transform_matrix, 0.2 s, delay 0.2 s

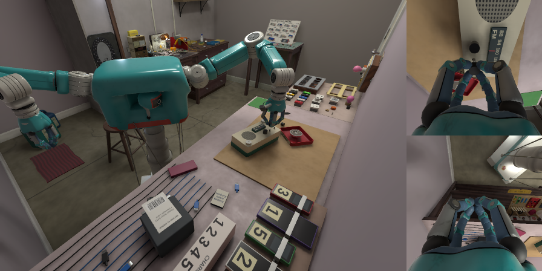R 369 -318 177, 0 1 -100, 3 100 1, 5, tips 0 -9 124, 9 0 124, 0 9 123, -9 0 123. L 328 567 115, 1 0 -100, -36 -93 0, 14, tips 0 15 122, 15 0 122, 0 -13 122, -13 0 122. Base. Camera 984 138 598, -79 13 -60, 18 98 -2
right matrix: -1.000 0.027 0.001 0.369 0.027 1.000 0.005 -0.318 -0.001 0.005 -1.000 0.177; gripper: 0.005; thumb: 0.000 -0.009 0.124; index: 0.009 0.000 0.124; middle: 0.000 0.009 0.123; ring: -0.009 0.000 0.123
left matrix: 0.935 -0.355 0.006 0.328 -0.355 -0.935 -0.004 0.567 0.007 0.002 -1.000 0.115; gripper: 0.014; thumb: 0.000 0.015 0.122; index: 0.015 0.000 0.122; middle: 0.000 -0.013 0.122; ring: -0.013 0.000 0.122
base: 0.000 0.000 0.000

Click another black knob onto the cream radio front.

right gripper: 0.004; thumb: 0.000 -0.009 0.123; index: 0.010 0.000 0.123
left matrix: 0.935 -0.356 0.007 0.327 -0.356 -0.935 -0.004 0.568 0.008 0.001 -1.000 0.113; gripper: 0.000; thumb: 0.000 0.003 0.116; index: -0.003 0.001 0.112; middle: 0.001 0.005 0.112; ring: 0.002 0.001 0.114
